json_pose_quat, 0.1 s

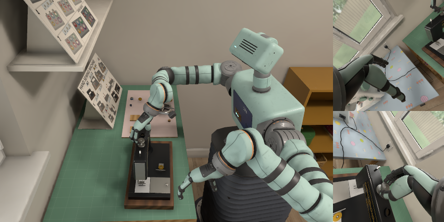R 539 34 256, 0 0 -100, 91 42 0, 22, tips 13 22 104, 20 56 105, 6 57 105. L 413 363 343, 0 0 -100, -100 0 0, 81, tips 13 10 103, 18 -89 104, 3 -90 105. Base. Camera 604 809 966, -16 -79 -59, -98 18 3
{"right": {"position": [0.539, 0.034, 0.256], "rotation": [0.001, 0.539, 0.842, -0.002], "gripper": 0.022, "thumb": [0.013, 0.022, 0.104], "index": [0.020, 0.056, 0.105], "middle": [0.006, 0.057, 0.105]}, "left": {"position": [0.413, 0.363, 0.343], "rotation": [0.002, 0.708, -0.707, -0.001], "gripper": 0.081, "thumb": [0.013, 0.010, 0.103], "index": [0.018, -0.089, 0.104], "middle": [0.003, -0.090, 0.105]}, "base": [0.000, 0.000, 0.000]}

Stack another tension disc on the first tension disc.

{"right": {"position": [0.540, 0.035, 0.247], "gripper": 0.018, "thumb": [0.013, 0.024, 0.104], "middle": [0.005, 0.056, 0.105]}, "left": {"position": [0.414, 0.363, 0.343]}}
